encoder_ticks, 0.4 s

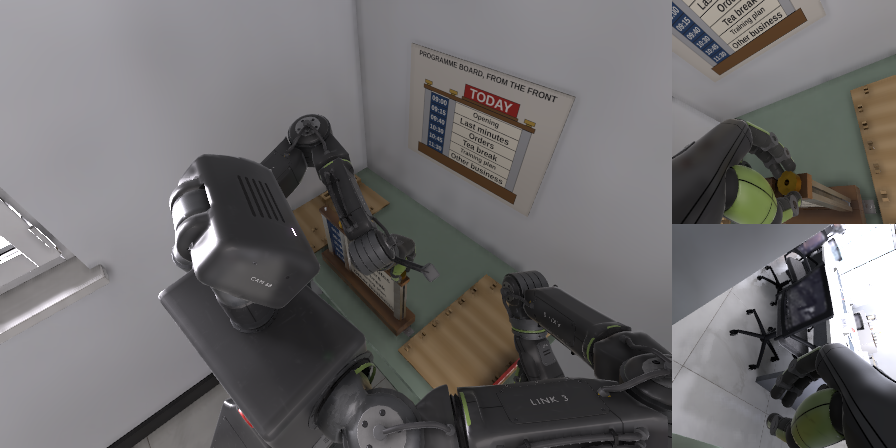R joints 102 45 -129 105 -82 104 -22, 334 -332 139, -38 5 -92, -32 -95 8, 13, tips 15 33 124, 24 61 125, 6 60 125, -10 40 66, -21 39 60. L joints 103 8 -97 127 70 -104 133, 343 -11 250, 0 0 -100, -96 -27 0, 20, tips 15 -31 123, 23 -65 125, 6 -66 125, -10 -40 64, -21 -39 58. Torso joints 427. Base. Camera -33 -295 939, 41 54 -73, 70 -70 -12
3209,2561,579,3244,1114,3235,1794,13,15,33,124,24,61,125,6,60,125,-10,40,66,-21,39,60,3218,2137,943,3489,2846,864,3558,20,15,-31,123,23,-65,125,6,-66,125,-10,-40,64,-21,-39,58,427,0,0,2048

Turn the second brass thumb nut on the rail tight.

3208,2561,578,3243,1114,3235,1792,13,15,33,124,24,61,125,6,61,126,-10,40,66,-21,39,60,3223,2348,913,3580,2714,1232,2994,3,16,-41,121,23,-59,124,6,-60,123,-10,-40,59,-21,-40,54,427,0,0,2048
